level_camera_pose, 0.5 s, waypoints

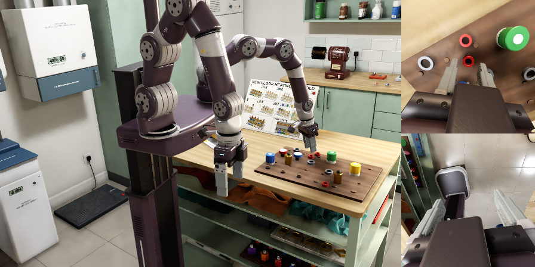R 54 490 855, 0 100 0, -48 0 -88, 94. L 471 691 1495, 21 98 5, 24 0 -97, 39. Base. Camera 759, -2 37 93, 100 6 0
R513622464500600500452500412094 L618673624521598505524500403039 B500500500

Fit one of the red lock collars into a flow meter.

L618682623522597505524500403039
